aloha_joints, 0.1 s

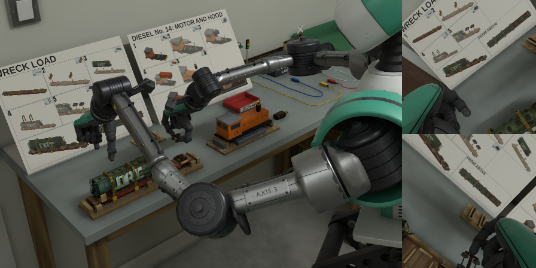R joints 84 28 -81 95 40 -91 85, 582 -70 87, 0 -2 -100, 93 -36 1, 14, tips 17 26 107, 17 65 108, 6 45 63, -10 42 56, -22 42 51. L joints 68 25 -36 77 47 -81 4, 664 147 155, 0 0 -100, -91 41 1, 33, tips 15 -13 124, 15 -79 125, 6 -43 74, -10 -40 66, -22 -40 59. Torso joints 219. Base. Camera -11 977 786, 39 -78 -50, -90 -43 -2
[1.194, 0.432, -0.628, 1.352, 0.816, -1.410, 0.075, 0.34, 0.015, -0.013, 0.124, 0.015, -0.079, 0.125, 0.006, -0.043, 0.074, -0.010, -0.040, 0.066, -0.022, -0.040, 0.059, 1.464, 0.485, -1.408, 1.662, 0.690, -1.595, 1.486, 0.14, 0.017, 0.026, 0.107, 0.017, 0.065, 0.108, 0.006, 0.045, 0.063, -0.010, 0.042, 0.056, -0.022, 0.042, 0.051, 0.219, 0.000, 0.000, 0.000]

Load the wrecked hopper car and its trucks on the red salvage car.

[1.192, 0.432, -0.628, 1.352, 0.816, -1.409, 0.075, 0.34, 0.015, -0.013, 0.124, 0.015, -0.079, 0.125, 0.007, -0.043, 0.074, -0.010, -0.040, 0.065, -0.022, -0.040, 0.059, 1.445, 0.344, -1.458, 1.527, 0.646, -1.583, 1.569, 0.00, 0.017, 0.032, 0.104, 0.018, 0.058, 0.105, 0.006, 0.045, 0.063, -0.011, 0.042, 0.057, -0.022, 0.042, 0.051, 0.219, 0.000, 0.000, 0.000]
